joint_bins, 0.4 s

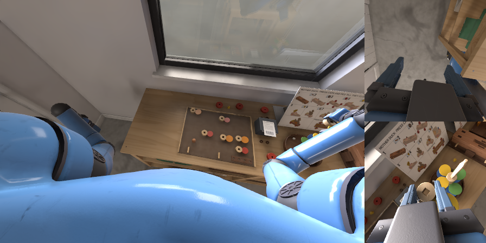R joints 50 28 111 4 -97 -4, 472 -653 1152, 48 -46 -75, -69 -72 -1, 42. L joints 60 27 77 0 -104 -60, 341 659 917, 0 0 -100, 0 -100 0, 94. Torso joints 742. Base. Camera 94 10 1650, 47 7 -88, 15 -99 0

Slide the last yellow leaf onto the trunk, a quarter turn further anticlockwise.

140 162 79 91 142 165 87 128 128 128 128 128 128 255 128 128 128 128
